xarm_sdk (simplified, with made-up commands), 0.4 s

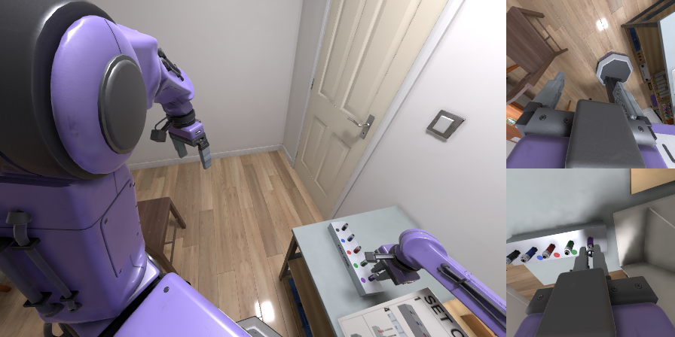R 488 -231 115, 0 0 -100, -79 -61 0, 13. L 382 411 422, 0 0 -100, 0 -100 0, 94. Base. Camera 122 42 759, 63 37 -68, 51 -86 0
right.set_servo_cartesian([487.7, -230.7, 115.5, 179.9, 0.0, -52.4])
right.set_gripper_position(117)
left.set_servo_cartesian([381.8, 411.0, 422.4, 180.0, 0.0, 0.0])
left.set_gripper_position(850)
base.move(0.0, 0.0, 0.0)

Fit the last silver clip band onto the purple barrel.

right.set_servo_cartesian([488.0, -231.3, 106.1, 180.0, -0.1, -52.4])
right.set_gripper_position(0)
left.set_servo_cartesian([381.7, 411.0, 422.4, 180.0, 0.0, 0.0])
base.move(0.2, 0.0, 0.0)
